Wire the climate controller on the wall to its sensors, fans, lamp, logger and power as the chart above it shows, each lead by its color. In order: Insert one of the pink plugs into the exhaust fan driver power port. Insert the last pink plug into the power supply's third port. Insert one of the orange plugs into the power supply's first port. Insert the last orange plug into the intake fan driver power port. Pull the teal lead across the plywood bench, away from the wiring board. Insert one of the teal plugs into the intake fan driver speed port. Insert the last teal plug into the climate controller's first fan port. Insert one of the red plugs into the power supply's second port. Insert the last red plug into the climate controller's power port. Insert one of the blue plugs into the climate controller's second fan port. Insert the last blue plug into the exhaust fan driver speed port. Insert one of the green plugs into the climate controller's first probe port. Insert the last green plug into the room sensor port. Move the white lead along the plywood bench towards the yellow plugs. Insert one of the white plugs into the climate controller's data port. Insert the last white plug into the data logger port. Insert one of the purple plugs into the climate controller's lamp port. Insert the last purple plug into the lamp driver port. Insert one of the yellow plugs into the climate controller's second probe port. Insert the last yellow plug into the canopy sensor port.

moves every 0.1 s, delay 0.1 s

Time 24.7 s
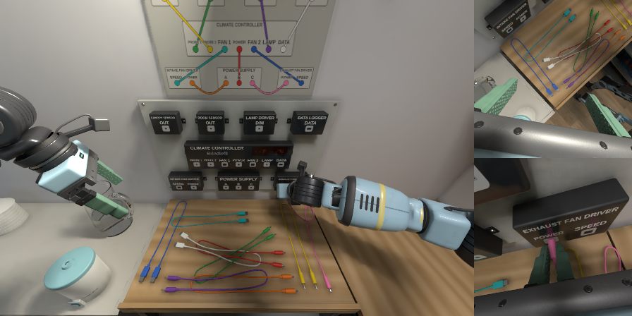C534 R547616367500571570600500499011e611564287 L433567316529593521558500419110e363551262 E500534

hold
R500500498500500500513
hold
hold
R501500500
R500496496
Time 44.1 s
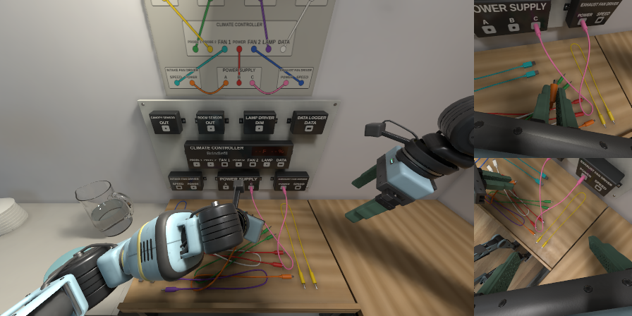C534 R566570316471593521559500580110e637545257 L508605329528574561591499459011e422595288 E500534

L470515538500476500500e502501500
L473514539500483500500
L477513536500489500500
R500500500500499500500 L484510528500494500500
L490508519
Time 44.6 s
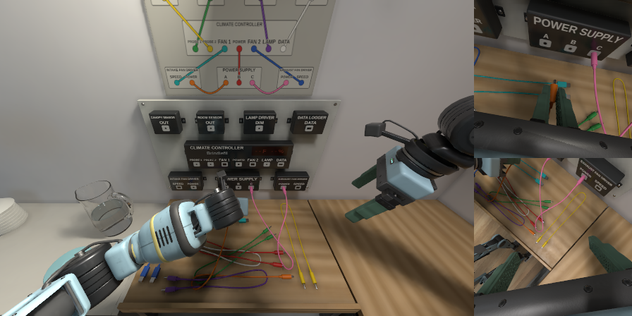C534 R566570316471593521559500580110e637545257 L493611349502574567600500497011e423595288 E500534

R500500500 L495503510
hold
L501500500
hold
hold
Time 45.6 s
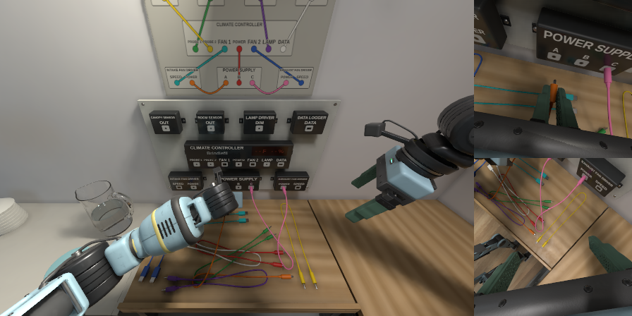C534 R566570316471593521559500581110e637545257 L489613357500574568600500500011e422595288 E500534

L495500519
L497500516501499500500
L499500513501499500500
L500500510e502494504
L500500509
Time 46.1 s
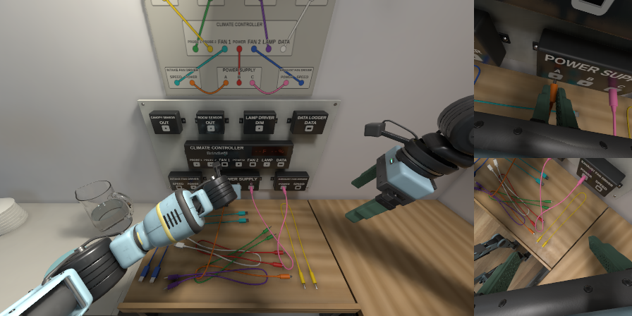C534 R566570316471593521559500581110e637545257 L488613365499572570600500502011e423593290 E500534

L499500508
L500501508
L500501507
hold
hold
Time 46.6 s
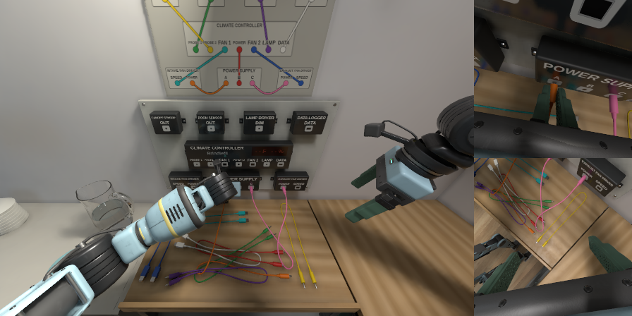C533 R566570316471593521559500581110e637545258 L488613368498572569600500502011e424591291 E500534

hold
L501501509
L501500512502500500500
hold
hold
L501500505
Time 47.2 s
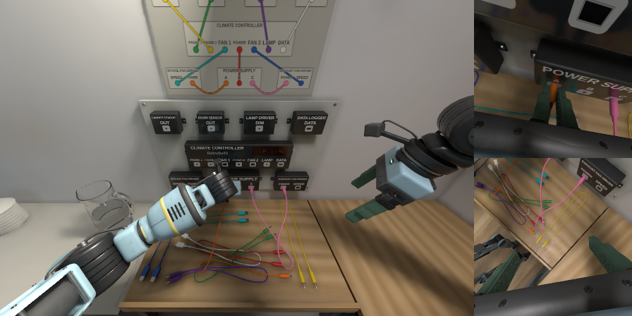C533 R566570316471593521559500581110e637546258 L488613369498572569600500503011e425591292 E500534

L501500503501501499500
L501500500
L501500499
L502500498
hold
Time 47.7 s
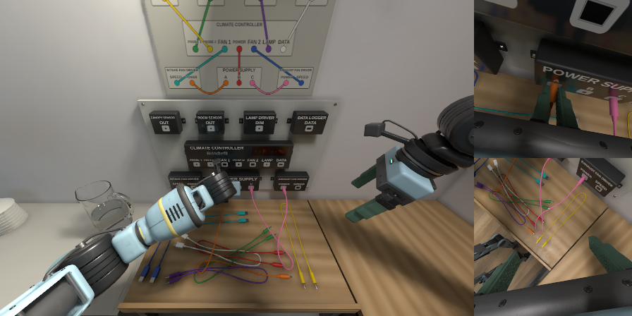C534 R566570316471593521559500581110e637545257 L488613369499572570600500502011e424591291 E500534

hold
hold
L501500498500500500513
hold
L501500499
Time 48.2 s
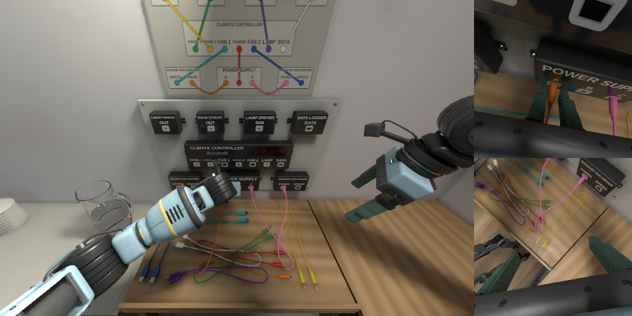C534 R566570316471593521559500581110e637545257 L488613368499571570600500502024e424592291 E500534

hold
L500496496
L500489489
L500482481
L500479473
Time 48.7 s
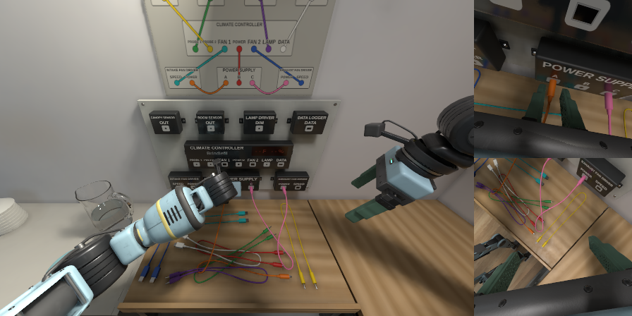C534 R566570316471593521559500581110e637545257 L488610365499571570600500502024e424592291 E500534

L502481463499502500503e492500498
L505486452499505501500e490503496
L513493448499512501500e490507493
L524501451499522500500e491508492
L532505457499528500500e491506493
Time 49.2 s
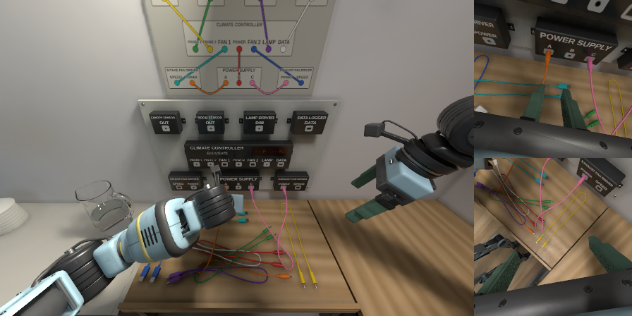C534 R566570316471593521559500581110e637546258 L492603343508572569599500489027e419593289 E500534

L534508462499531501500
L535510464499532501500
L535511465498532501500
L534512464498532501500
L533513464499531501500
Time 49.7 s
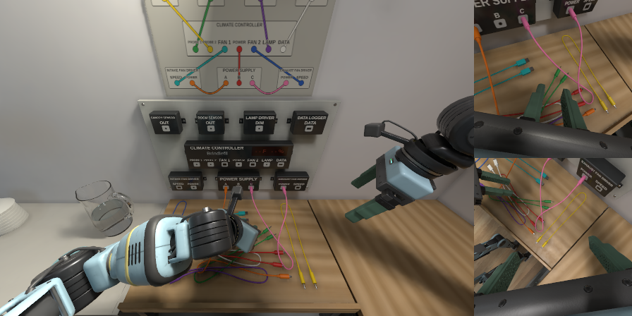C534 R566570316471593521559500581110e637545257 L510608323542574552577501437027e416596286 E500534

L533516463499531500500
L533517463499532500500e505498503
L531518463499532501500
L531518464500531501500
L528523475500528501500
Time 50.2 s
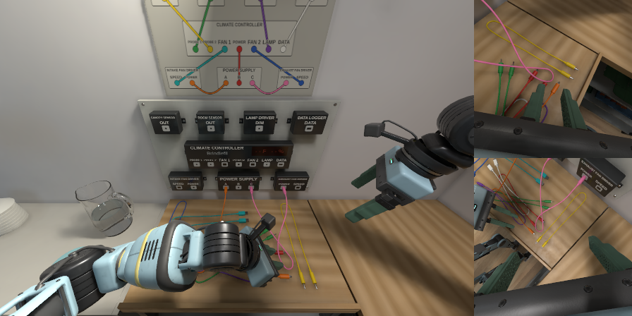C534 R566570316471593521559500581110e637545257 L528616303562576520530501405027e418595287 E500534

L522530493500522501500
L513530508500514500500
L505523515500507500500
L500513514
L500505507
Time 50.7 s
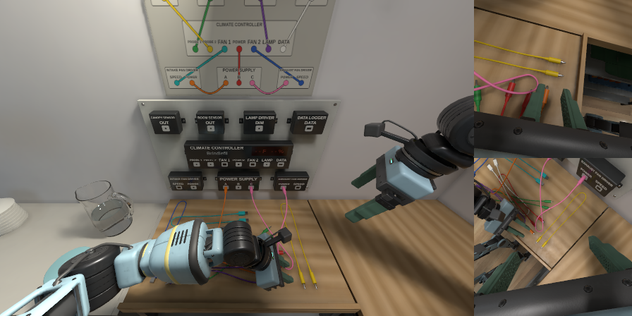C534 R566570316471593521559500581110e637545257 L536630302565576501501501400027e424596288 E500534

hold
hold
hold
L500510501500500499493
L500520502500500498500
L500523501
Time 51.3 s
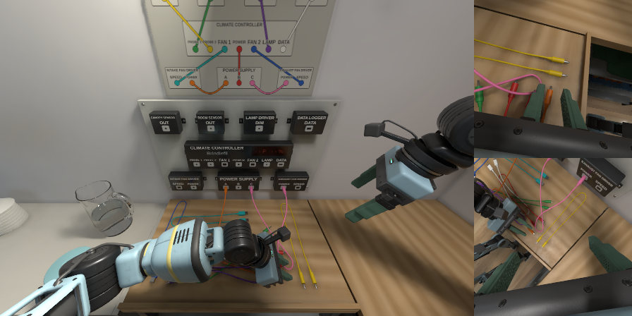C534 R566570316471593521559500581110e637545257 L536632303565576501501501400021e424596288 E500534

L500519501500500499500
L500516501
L500514500
L500508500
L500504500
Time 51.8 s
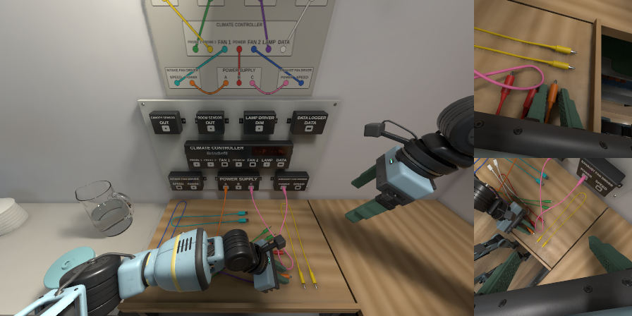C534 R566570316471593521559500581110e637545257 L536641304566575501501500400020e424600284 E500534

hold
hold
L500502500
L500501500500500500480
hold
hold
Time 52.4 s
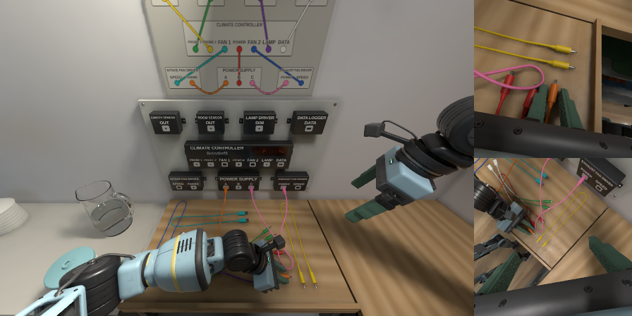C534 R566570316471593521559500581110e637545257 L536641304567574500501500400016e424600284 E500534

hold
L500499501
L500491500
L501480499
L500470497
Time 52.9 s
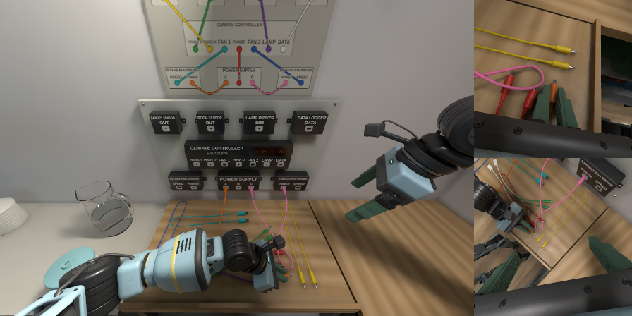C534 R566570316471593521559500581110e637545257 L536640304567574501501500400011e424600284 E500534

L499464494
L494463487500497500500e493488508
L487466484499491500500
R500500500 L473477494499482501500
L460488509500474501500
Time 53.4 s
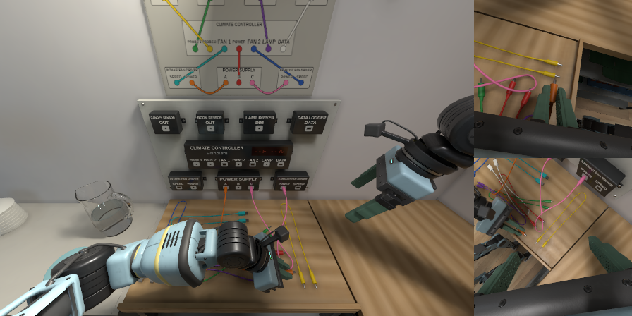C534 R566570316471593521559501581110e637545257 L533622299567574505507500400011e421595288 E500534

L454494519500471500500
L453496521499470500500
L453496522499470500500
L453496523500469500500
L452496525500469501500
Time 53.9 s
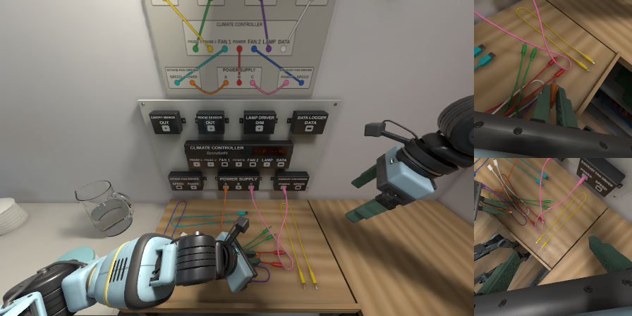C534 R566570316471593521559500581110e637545257 L510617307555575537556500417011e405598279 E500534

L452496526500470501500e485500490
L452496530500470500500e487497493
L451497534500470500500e489497495
L452497539499471501500e493496499
L455496543499473501500e497495502
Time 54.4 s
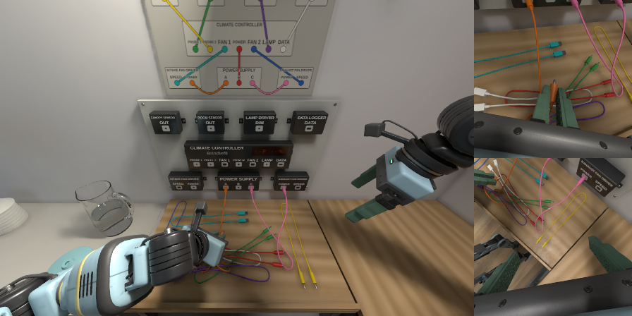C534 R566570316471593521559500581110e637546257 L486615321530575559589499455011e397599274 E500534

L460496545500478500500e498493505
L465497543500484500500e497492506
L471496540500489500500e497491506
L476496536501493500500e498490506
L482498529501496500500
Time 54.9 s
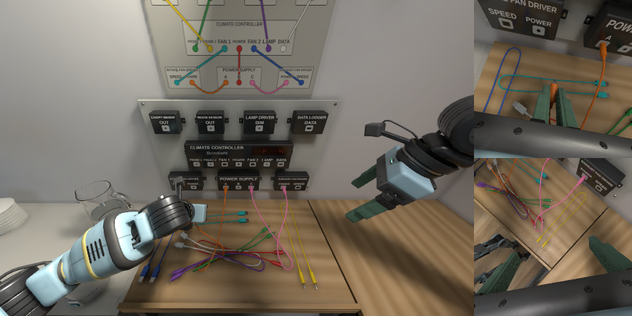C534 R566570316471593521559500581110e637545257 L463613345503575566600500496011e395595276 E500534

L487499521
L494498511
hold
hold
hold
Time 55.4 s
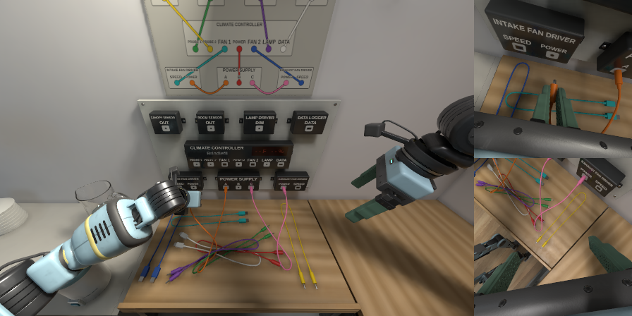C534 R566570316471593521559500581110e637545257 L457612355501575566600499499011e395592278 E500534

hold
hold
hold
hold
L496501508501500500500
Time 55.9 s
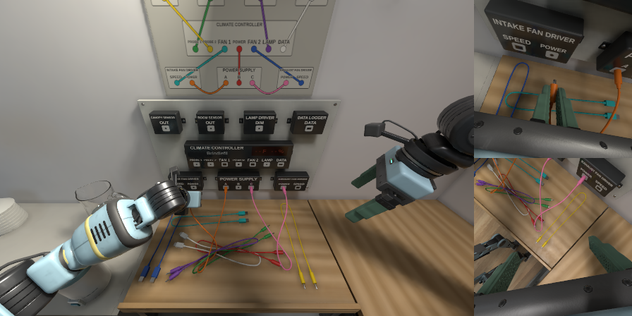C534 R566570316471593521559500581110e637545257 L457612355501575566600500499011e395592278 E500534

L493503516503499500500
L492503520503499500500
L494502519503499500500
L496500516
L499501513
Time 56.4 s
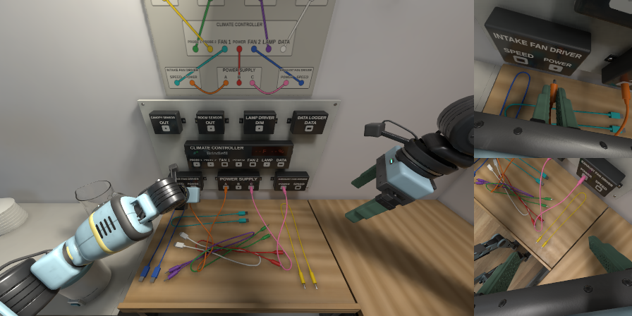C534 R566570316471593521559500581110e637545257 L455613362500572569600500500011e395592278 E500534

L500500510
L500500509
L500500508
L500500508
hold
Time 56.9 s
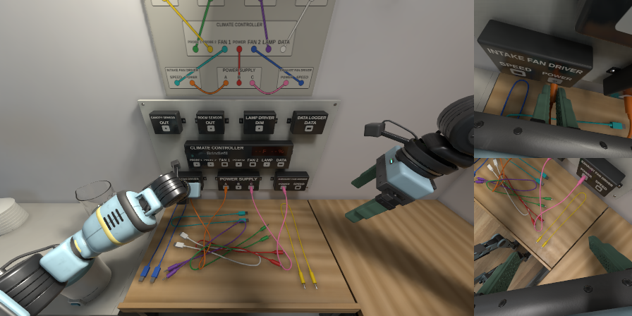C534 R566570316471593521559500581110e637545258 L454614367500572569600500501011e397592280 E500534

hold
hold
L500500509502500500500
L500500512
L500500511502501500500
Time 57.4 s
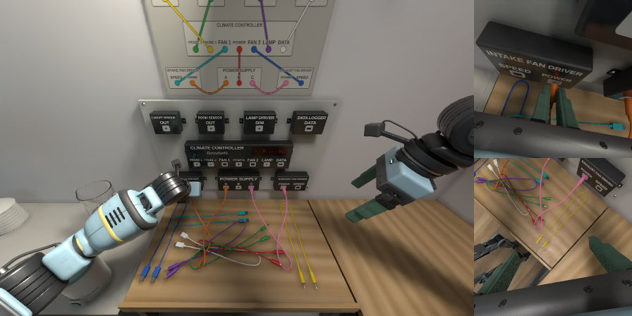C533 R566570316471593521559500581110e637545258 L454614369500572569600500501011e398592281 E500534

hold
L500500505
L500500502501500500500
L500500500
L500500499
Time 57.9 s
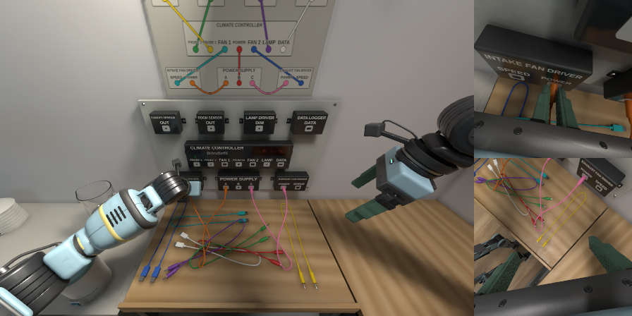C534 R566570316471593521559500581110e637545258 L454613369500572569600500500011e398591281 E500534

L501500498
hold
hold
R491505503501501501460 L501500498500500500513
R480510507502502502460 L500499497
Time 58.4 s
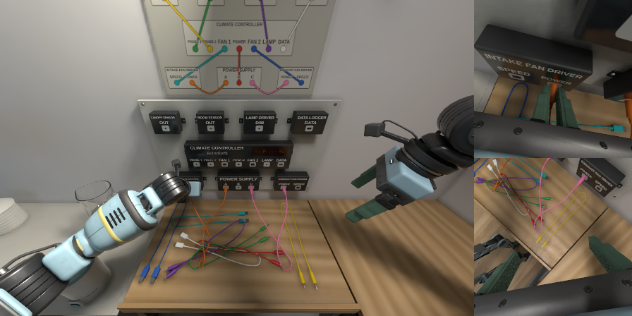C534 R566570316471593521559500581110e637545257 L454613369500572570600500500011e398592280 E500534

R467517511503503504460 L500492491
R458522515504504505460 L499485485e491494499
R451526518504504506467e481511529 L500480477e488493497
R448527519505504506500e478513531 L500479469499501500540
R447526519506504507500e474516531 L498479458498503500540
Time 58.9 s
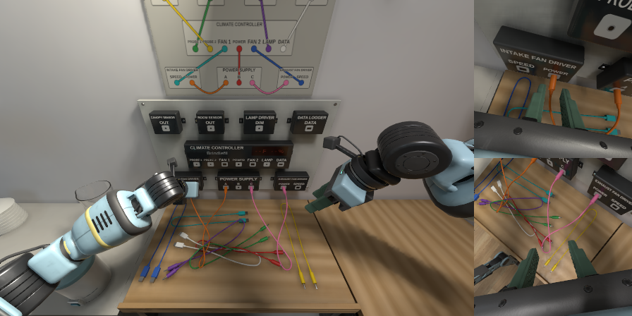C534 R545582323465589528564500577044e631550269 L454607361500571570600500500031e395590279 E500534

R447527519505504507500 L495479450497506500540
R447527519506505506500 L488474452494515501540
R447527519506505506500 L482470458490524502540
R447527520506504506500 L479467464488528503529
R448527520506505506500 L479467467488529504500
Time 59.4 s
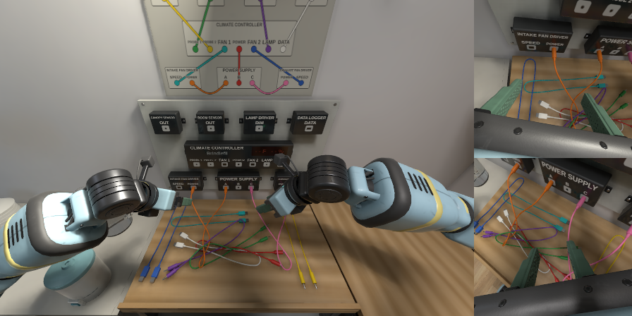C534 R516596333458582540570500572044e614561285 L449593337515579560597501474103e380583271 E500534

R449529520506505506500e459525518 L479467469489529505500
R452529521506504506500e459524514 L477467470489529506500
R461530522505504505500e464524509 L477468471490528507500
R470532522504503503500e470522505 L479471474492526507500
R481532522503502502500 L484478480494520506500
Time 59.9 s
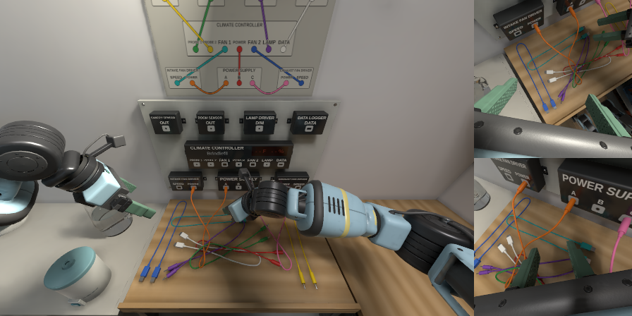C534 R492612344454573550575501566044e593574294 L437576321530590531571501429110e368567264 E500534

R490532522 L489485487496513504500
R496533522501501501500 L495492494498507502500
R499532522
R502527518 L500500500
R502520514
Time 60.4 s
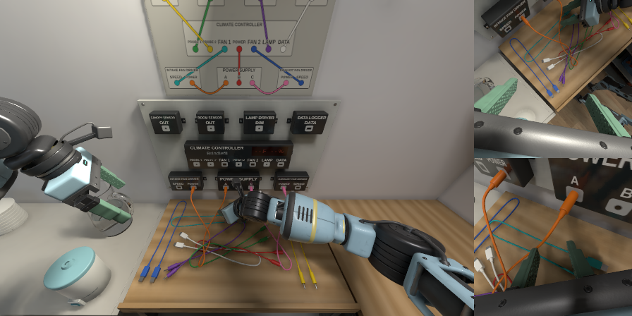C534 R487629355454571553576501565044e583582294 L433570316530593521558500418110e366563264 E500534

R501511507
R501504503
hold
hold
hold
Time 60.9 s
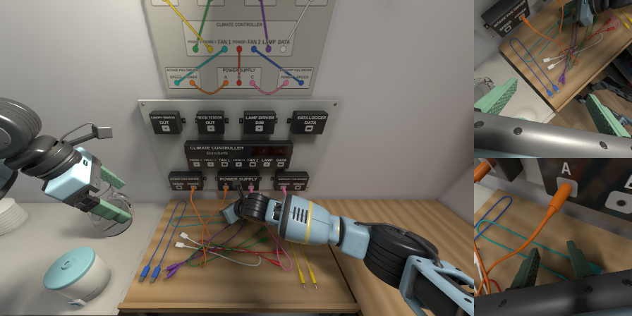C534 R487633358454571553576501565044e581584293 L433570316530593522558500418110e366563264 E500534

hold
hold
R498506502
R496512503
R495516504e491503500
R496517505
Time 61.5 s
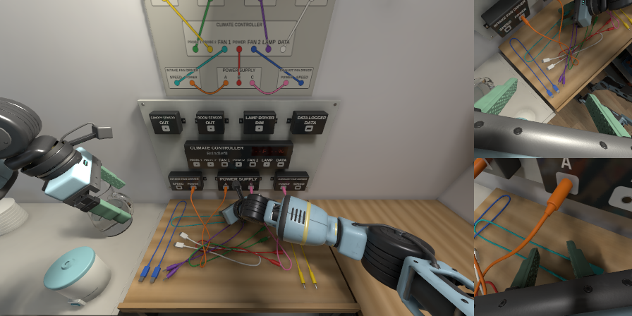C534 R487636358454571553576501565044e579585293 L433570316530593521558500418110e366563264 E500534

R496515505
R497514503
R499507502
hold
R499501500
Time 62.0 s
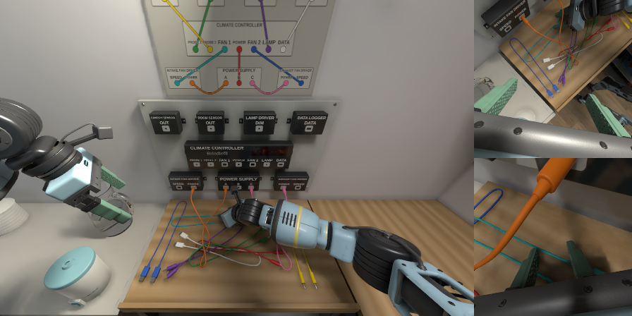C534 R485643361454571553576501565044e576588293 L433571316530593521558500418110e366563264 E500534

R499501500500500500460
R499501500500500500460
R499501500500500500460
R498500499500499500472
hold
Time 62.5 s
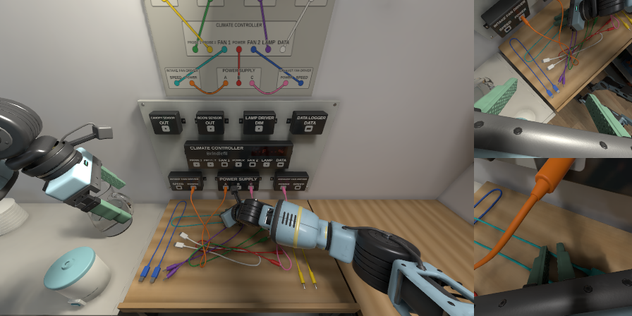C534 R485643361454571553576500565006e575588293 L433571316530593521558500418110e366563264 E500534

R500500500500500500500
hold
hold
hold
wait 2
R500492497
